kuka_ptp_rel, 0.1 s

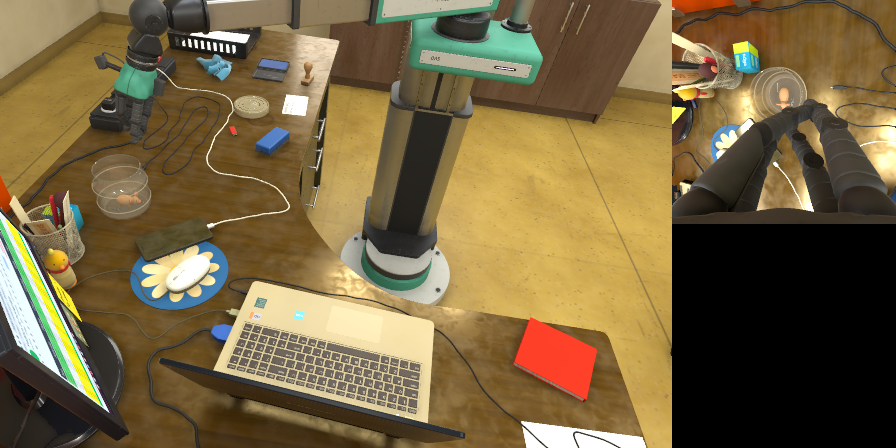R joints 54 174 165 0 -71 126, 580 -727 948, 19 -27 -94, -98 -3 -19, 0, tips 18 24 138, 18 31 157, -18 9 155, -18 -9 155. Torso joints 850. Camera 1411 -223 1536, -73 -3 -68, -13 99 9

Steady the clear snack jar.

PTP_REL {A1 0.00, A2 0.0, A3 0.0, A4 0.00, A5 0.07, A6 0.00}
SET_torso({t1 -10.0})
